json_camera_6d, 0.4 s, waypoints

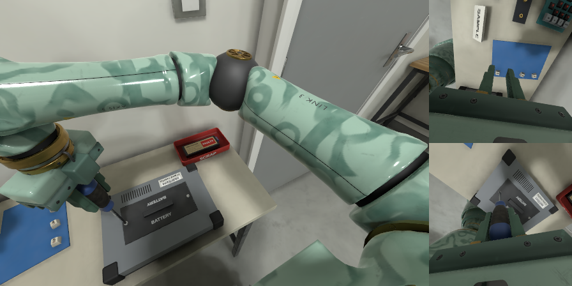R -220 100 324, 4 68 73, 14 -73 67, 29. L -482 179 291, 1 67 74, -45 -66 60, 24. Base. Camera 504, 0 -68 -73
{"right": {"position": [-0.220, 0.100, 0.324], "rotation": [-0.989, -0.073, 0.128, 0.141, -0.727, 0.672], "gripper": 0.029}, "left": {"position": [-0.482, 0.179, 0.291], "rotation": [-0.892, 0.341, -0.298, -0.453, -0.655, 0.605], "gripper": 0.024}, "base": [0.000, 0.000, 0.000]}

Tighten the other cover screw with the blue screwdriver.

{"right": {"position": [-0.220, 0.102, 0.326], "rotation": [-0.487, -0.606, 0.630, 0.873, -0.353, 0.335], "gripper": 0.000}, "left": {"position": [-0.483, 0.179, 0.292], "rotation": [-0.892, 0.341, -0.298, -0.453, -0.655, 0.605], "gripper": 0.024}, "base": [0.000, 0.001, 0.000]}
